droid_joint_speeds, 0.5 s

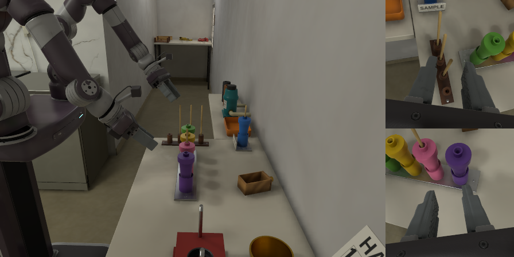R joints 13 -11 48 114 112 26 39, 453 -187 179, 65 27 -71, 38 -93 0, 34. L joints 7 4 24 119 -67 -20 -134, 495 173 206, 65 -23 -72, -34 -94 0, 35. Torso joints 724. Base. Camera 581 -889 519, -1 92 -39, 100 2 2

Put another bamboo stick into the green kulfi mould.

[0.00, 0.00, 0.00, 0.00, 0.00, 0.00, 0.00, 0.63, -0.04, 0.06, 0.16, -0.16, 0.20, -0.01, -0.17, 0.73, 0.000, 0.000, 0.000, 0.000]
